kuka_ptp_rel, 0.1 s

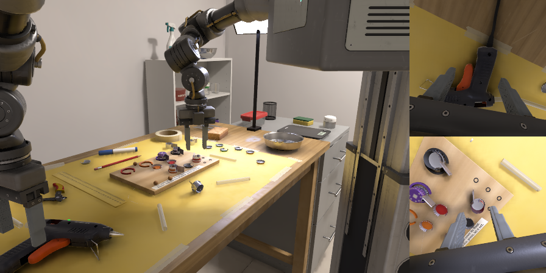R joints 72 52 -109 132 -72 -31 65, 308 -315 69, 0 0 -100, -98 -21 0, 42. L joints 87 6 -126 66 -55 11 37, 596 140 65, 0 0 -100, 89 -45 0, 75. Torso joints 788. Base. Camera 291 580 357, -1 -96 -28, -100 1 0

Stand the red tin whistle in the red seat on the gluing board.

R: PTP_REL {A1 -1.45, A2 -0.03, A3 0.08, A4 -1.53, A5 1.25, A6 -0.81, A7 -1.38}
